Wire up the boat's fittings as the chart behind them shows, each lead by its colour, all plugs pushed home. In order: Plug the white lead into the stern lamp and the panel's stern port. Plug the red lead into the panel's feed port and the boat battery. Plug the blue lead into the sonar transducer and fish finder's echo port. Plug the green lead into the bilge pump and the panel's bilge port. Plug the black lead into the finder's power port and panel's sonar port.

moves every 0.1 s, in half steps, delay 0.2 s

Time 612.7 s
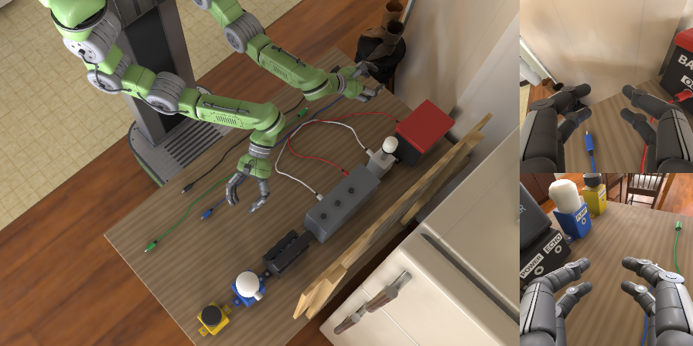C567 R479842367470559425408503539040t518472647i518528646m482528647r482472646e425812440 L579839467578550538536515408040t518528647i518472647m482472647r482528647e479820499

R430508509501538504500 L454516512486466499500
R441510510500534503500 L457518509487470501500
R451512509501528501500 L464522505489474502500
R467520508501518501500 L477526504493482501500
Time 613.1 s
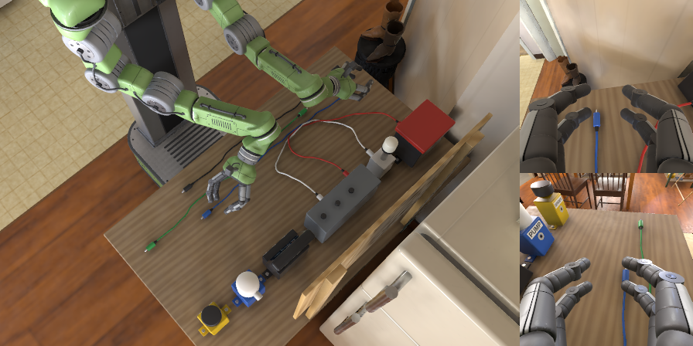C567 R463843368450559436422501562040t518472647i518528646m482528647r482472646e423809438 L570842470567555550558504419040t518528647i518472647m482472647r482528647e479819497

R483526505 L487528504
R493520504499504501500 L494520503499496501500
R497506503500502500500
L499498501500500500500
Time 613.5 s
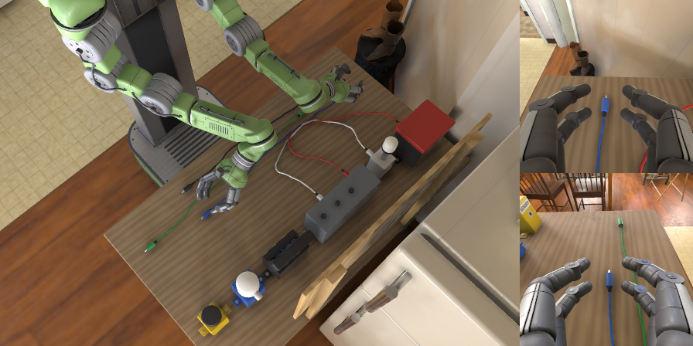C567 R456848369442558443431500572040t518472647i518528646m482528647r482472646e422809437 L564848471560558556568500427040t518528647i518472647m482472647r482528647e479820496

hold
hold
hold
hold
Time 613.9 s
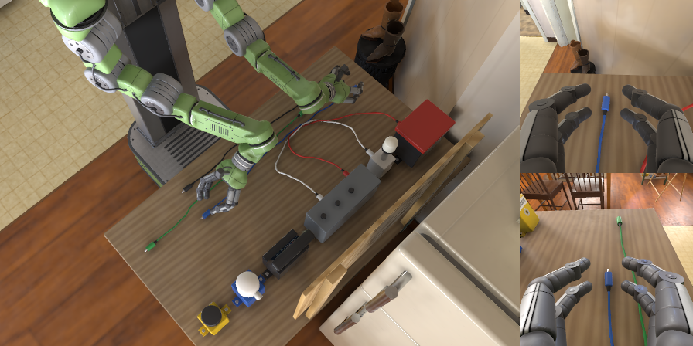C567 R456848369441558444431500573040t518472647i518528646m482528647r482472646e422809437 L564849471559558556568500427040t518528647i518472647m482472647r482528647e479820496

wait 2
R499506501t500506500i500495500m500494500r500505500 L500506503500502500500t500493500i500506500m500506500r500494500
R497514503t500511500i500489500m500489500r500511500 L501512504500504500500t500487500i500511500m500512500r500488500
R496518501t500512500i500488500m500488500r500512500 L501518504500504500500t500486500i500512500m500513500r500487500
R497518500t500511500i500488500m500488500r500512500 L501518504499504499500t500493500i500512500m500512500r500489500
R497520500t500509497i500488496m500488496r500512496 L501520504499506499500t500496499i500506499m500506499
